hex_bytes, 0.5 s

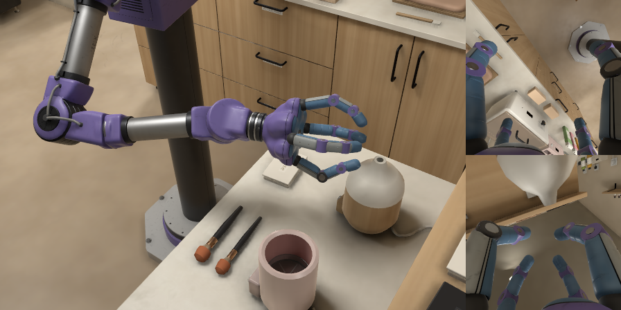R 195 667 711, 94 -4 -34, 13 -87 48, 63, tips 0 -43 178, 39 0 178, 0 39 178, -39 0 178. L 335 597 1553, 0 100 0, -45 0 -89, 195, tips 0 110 179, 110 0 179, 0 -110 179, -110 0 179. Camera 916, -4 69 72, 100 6 0

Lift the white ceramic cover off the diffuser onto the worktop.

8AF84B876C8C904763A9C8008008008008008008008008008008008007FF7FF800800800800000800800800800800800800800800800800800
